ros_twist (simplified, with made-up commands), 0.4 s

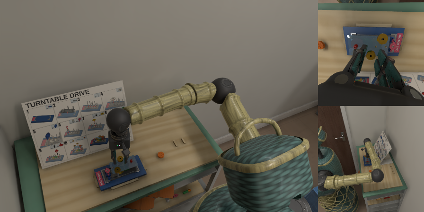R 529 206 111, -1 0 -100, 22 98 0, 31. Camera -80 359 1059, 63 -32 -71, -37 -92 8

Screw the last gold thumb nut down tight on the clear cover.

twist: {linear: {x: -0.001, y: -0.001, z: 0.001}, angular: {x: 0.01, y: -0.01, z: 1.94}}
gripper: {position: 0.031}
